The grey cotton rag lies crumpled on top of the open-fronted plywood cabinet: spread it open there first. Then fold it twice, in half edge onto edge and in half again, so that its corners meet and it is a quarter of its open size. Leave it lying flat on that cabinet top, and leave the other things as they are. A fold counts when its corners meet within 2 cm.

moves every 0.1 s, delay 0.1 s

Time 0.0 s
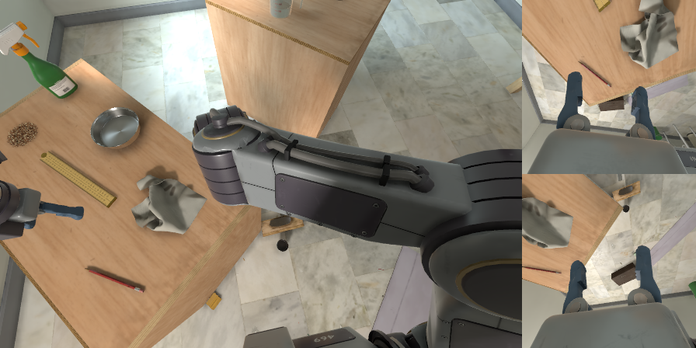C569 R489608285500600500598500519072e540536253 L404605267500600500598500519072e450531230

hold
B501502505
B504507519
B507514537
B510520553
B511523563
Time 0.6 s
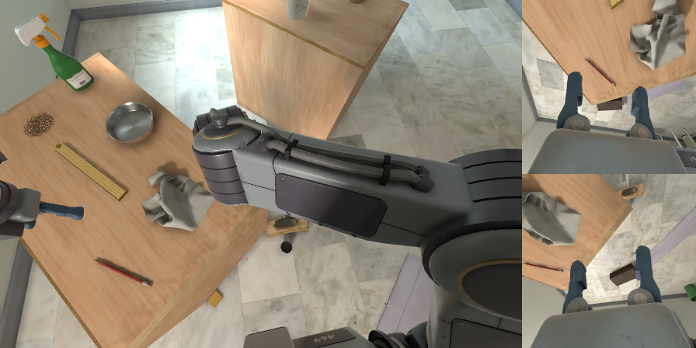C569 R489608285500600500598500519072e542536252 L404605267500600500598500519072e452531230

B511524566
B511523561
B509519551
B506513535
B503505516
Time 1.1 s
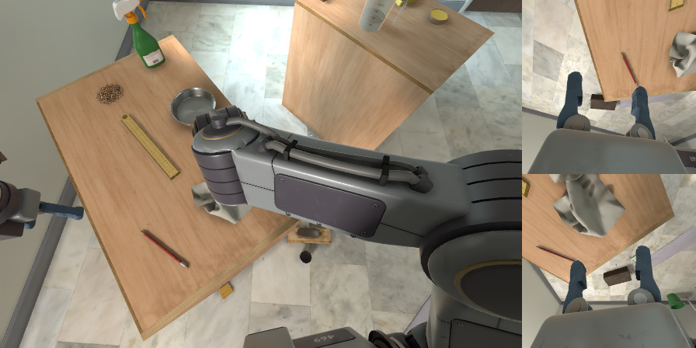C569 R489608285500600500598500519072e542536252 L404605267500600500598500519072e451531230

hold
hold
hold
hold
hold
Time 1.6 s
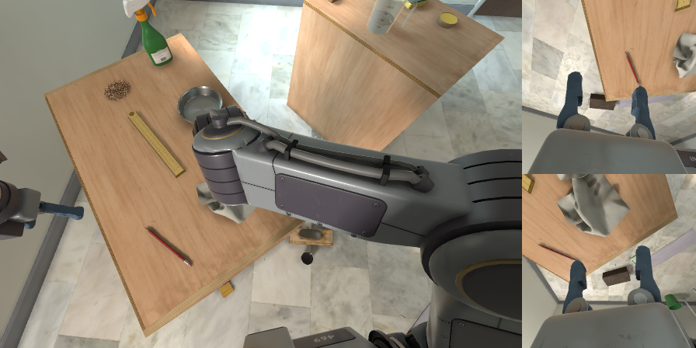C569 R489608285500600500598500519072e540536253 L404605267500600500598500519072e450531230

hold
B500500504
B500500516
B500500534
B500500551
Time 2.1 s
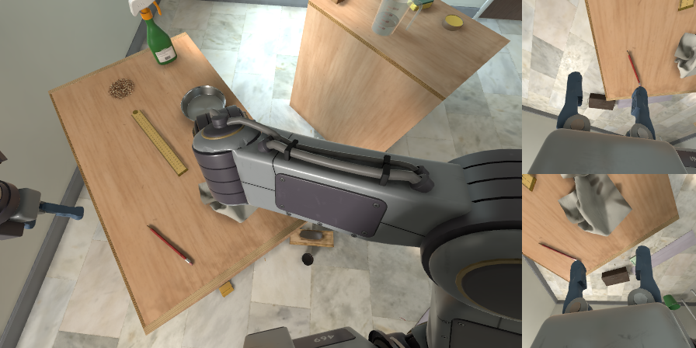C569 R489608285500600500598500519072e540536252 L404605267500600500598500519072e450531230

B500500560
B500500561
B500500553
B500500539
B500500519
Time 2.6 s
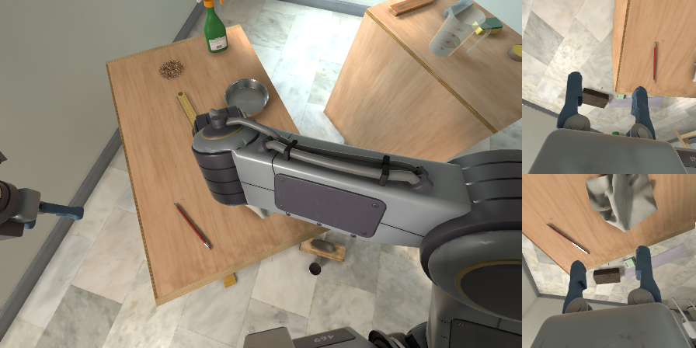C569 R489608285500600500598500519072e541536252 L404605267500600500598500519072e451531230

hold
hold
hold
hold
hold
Le495495492
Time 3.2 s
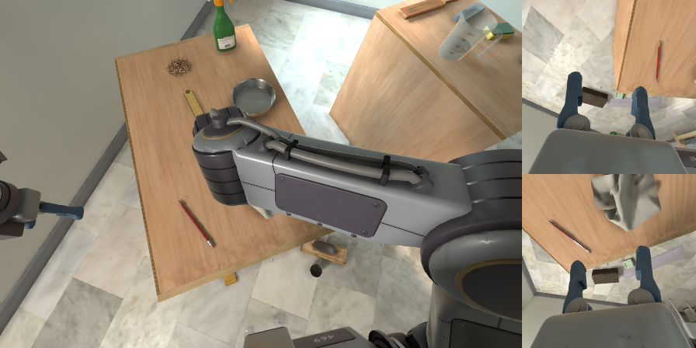C569 R489608285500600500598500519072e540536253 L404605267500600500598500519072e450531230

Le488490482
Le481487473
Le477488471
Le474491471
Le472494474
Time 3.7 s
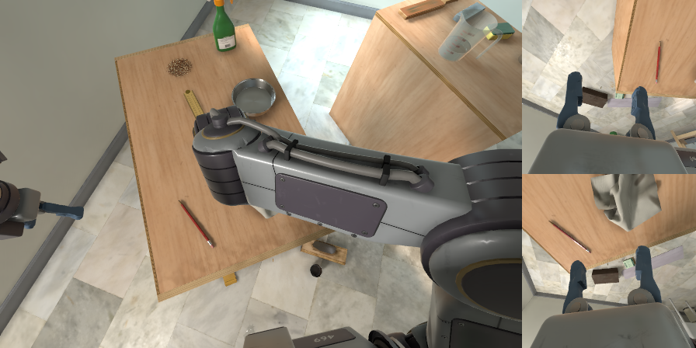C569 R489608285500600500598500519072e540536253 L404605267500600500598500519072e445527223

Le470497477
Le468501480
Le466505483
Le464509486
Le463512490
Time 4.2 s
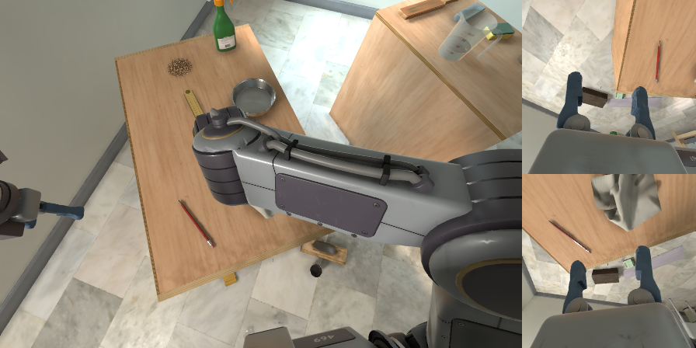C569 R489608285500600500598500519072e540536253 L404605267500600500598499519072e429527212

Le463516493
Le463519497
Le464523500
R500500500500500500460 L500500500500500500484e465525503
R510509501500503500460 L511503500502502500500e468524498
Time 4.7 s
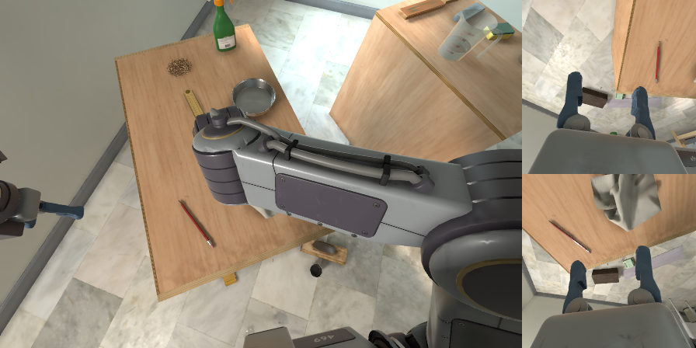C569 R489608285500600500598500519072e540536253 L404605267500600501598500519072e417533210

R525523503500508500460 L528508502507505500500
R540537505500513500460 L544512504511509500500
R548544506500516500465 L554514506514511499500e481516488
R549546506500517500500 L556514506515512498500e481518494
R549545506500516500500 L556515506515512499500e483519501
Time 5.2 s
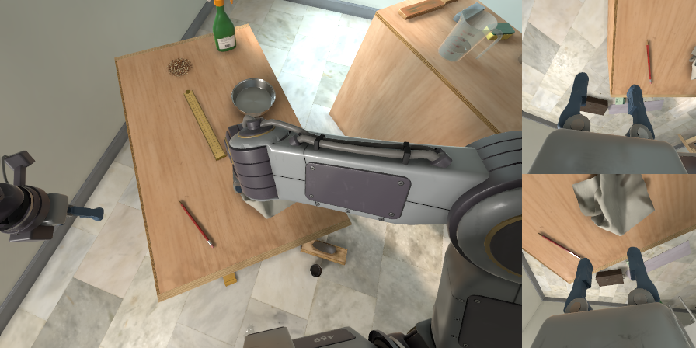C569 R500617287500600500600500507046e548538259 L416608268500599511599499511056e406541207

R549545506500516500500 L557514506516512499500e490514507
R550545506500516500500 L557515506516512500500
R550546505500517500500 L558514506516512500500
R549546505500516500500 L557515505515512500500
R539537504500513500500 L547512504512509499500
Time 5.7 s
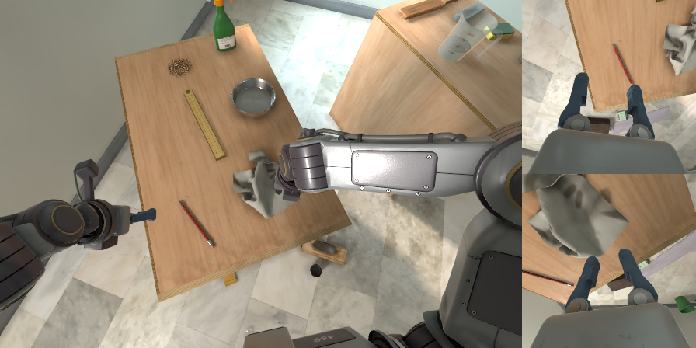C569 R520636289500600500599500484028e563545267 L439614271503595532600499493056e403545210

R524522503 L529508501507506499500
L513504500
hold
hold
hold
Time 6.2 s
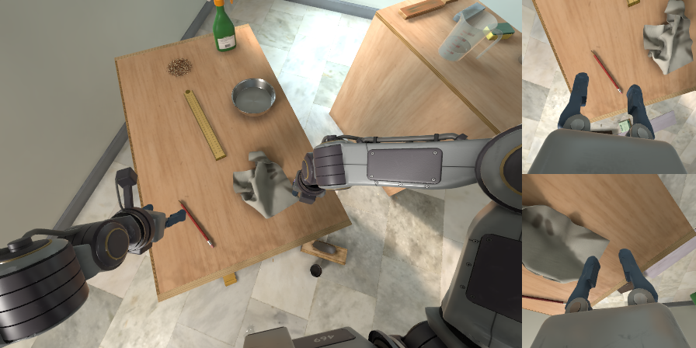C569 R530646290500600500596500473028e569550270 L451617272506591542599500485056e407543215

R500513500
R500525500 L500500500
R501534500
R501534500
R501529500
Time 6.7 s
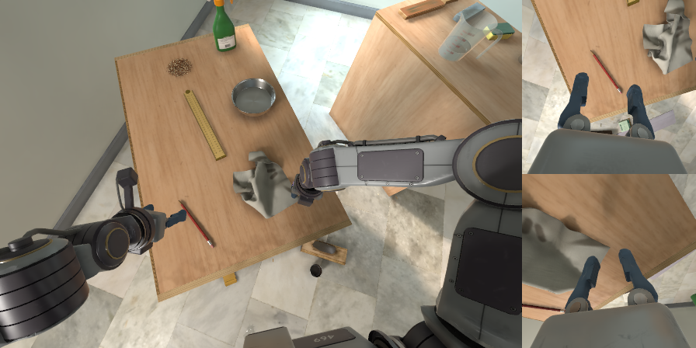C569 R530654290500600500596500473028e567554272 L451617272507591542599500485056e407543215

R500523500
R500514500
hold
hold
hold
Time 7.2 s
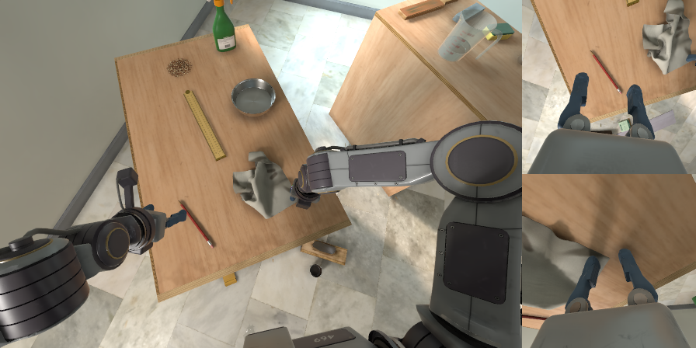C569 R530660290499600500596501473028e566559275 L451617272507591542599500485056e407543215

R500506499500501499472
hold
hold
hold
R504505498499500498500
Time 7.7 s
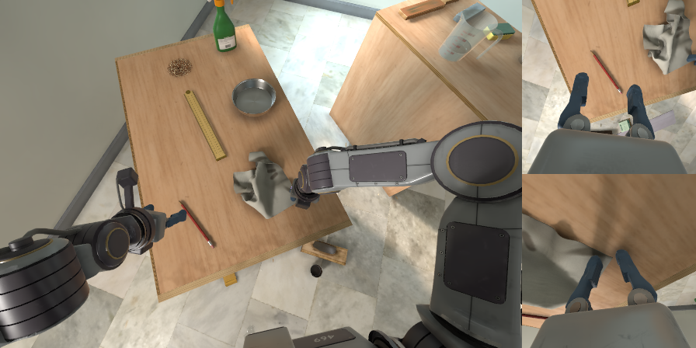C569 R529660291498600501596502472016e566559275 L451617272507591542599500485056e407543215

R504505498
hold
hold
hold
hold
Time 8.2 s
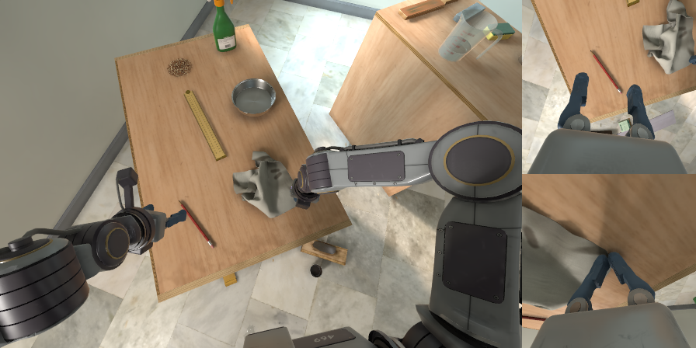C569 R530660291499600500596501473000e565559275 L451617272507591542599500485056e407543215

hold
R500488501
R497472503
R494457506
R493454506
R495466504
hold
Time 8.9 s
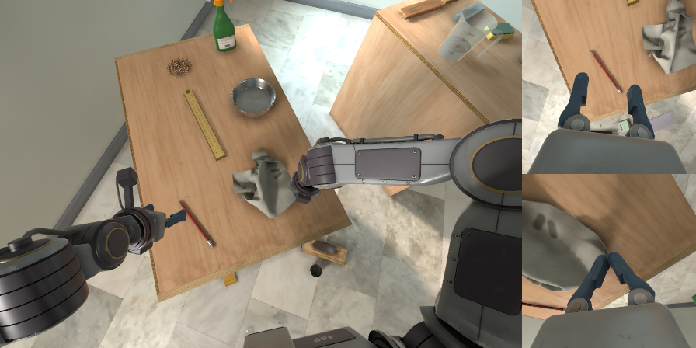C569 R529649292500600500596501472000e566552272 L451617272507591542599500485056e407543215

hold
hold
hold
R498484505504513499500 L519501508507502498500
R496468509509525498500 L538502515513504496500
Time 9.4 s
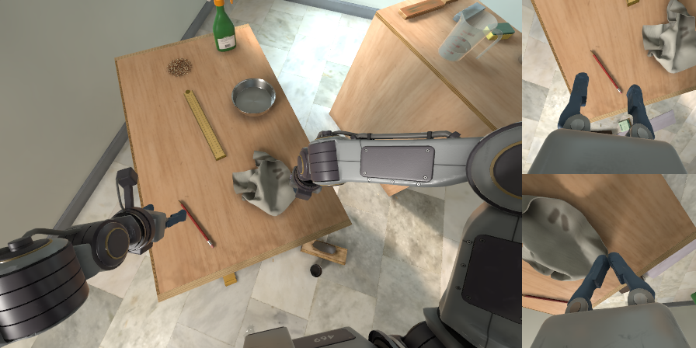C569 R528645293500600500596500472000e566550270 L451617272507591542599500485056e407543215

R494455513513535498500e500480485 L549502519517506495500
R494452514514538500500e499480484 L547502517516506495500
R492452515515539502500 L537501514514505496500
R491453516516539504500 L529501511511503496500
R491454517516539505500 L524501509509503497500
